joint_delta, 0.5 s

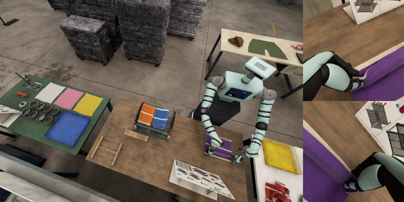R joints 58 15 -41 50 59 -84 60, 595 -99 833, -31 0 -95, 95 0 -31, 0, tips 13 32 106, 16 43 106, 2 39 106. L joints 48 20 -27 57 68 -75 53, 592 114 834, -28 -42 -86, -95 0 31, 0, tips 14 -31 105, 19 -40 105, 7 -42 106. Torso joints 302. Base. Camera 1000 -600 2125, -51 -14 -85, -31 95 2

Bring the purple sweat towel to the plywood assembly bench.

R503492497476492523486500t502520492i501489495m502495497 L503494499480494517485500t500480492i497509495m497506496 B500500500
